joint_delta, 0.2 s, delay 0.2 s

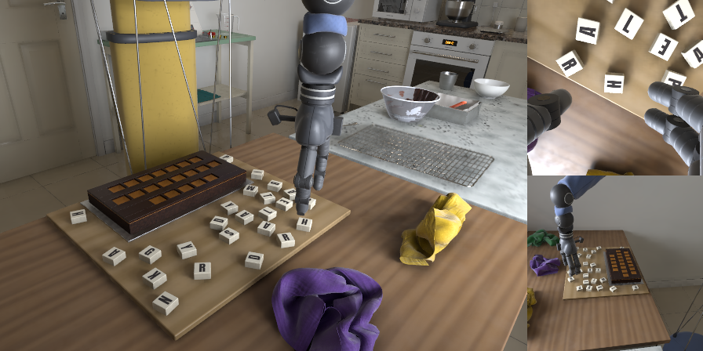R joints 83 22 -114 74 -63 0 16, 866 -137 101, 0 0 -100, -60 80 0, 77, tips 0 -56 177, 15 43 178, -15 43 178. Torso joints 884. Base. Camera 1334 -627 475, -69 56 -46, 61 79 4

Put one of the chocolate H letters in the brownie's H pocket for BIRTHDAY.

R476491494474521492487471t500517500i500487500m500487500 B500500500
